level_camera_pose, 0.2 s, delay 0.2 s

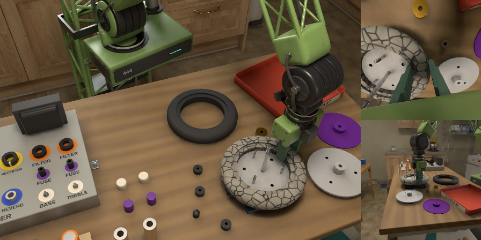R 264 718 560, 1 100 0, 82 -1 58, 35. Base. Camera 769, 0 73 68, 100 0 0
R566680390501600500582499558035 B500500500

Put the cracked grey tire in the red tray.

R564678393500600500572500570000
